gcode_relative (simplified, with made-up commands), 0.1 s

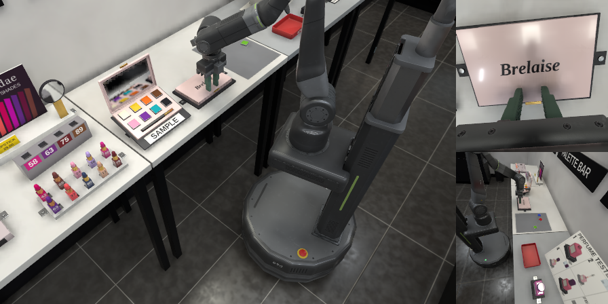R 449 39 894, 0 0 -100, -24 -97 0, 30. Camera -49 921 1708, 28 -58 -77, -89 -45 1

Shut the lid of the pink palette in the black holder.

G91 G1 X0.0 Y0.0 Z0.0 A0.0 B0.0 C0.0 S29.9
